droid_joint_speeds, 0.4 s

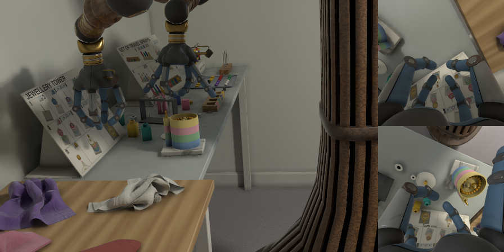R joints 46 75 -110 133 61 -80 30, 462 -74 158, 7 12 -99, 48 87 14, 19, tips 0 -19 163, 145 0 159, 0 20 163, -141 0 162. L joints 40 81 -105 101 78 -77 -23, 663 158 147, 0 1 -100, -6 100 1, 40, tips 0 32 176, 29 0 174, 0 -28 175, -30 0 175. Torso joints 415. Base. Camera 174 1620 566, 14 -95 -29, -99 -12 -9

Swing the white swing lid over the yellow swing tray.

[0.58, 0.35, -0.19, 0.02, 0.25, 0.36, -1.18, 0.90, 0.000, 0.000, 0.000, 0.001, 0.000, -0.003, 0.000, 0.000, 0.000, -0.003, 0.000, -0.001, -0.41, 0.00, -0.01, 0.13, -0.03, -0.03, -0.32, 0.69, 0.000, 0.000, 0.000, -0.002, 0.000, 0.001, 0.000, 0.000, 0.000, 0.000, 0.000, 0.000, -0.001, 0.000, 0.000, 0.000]
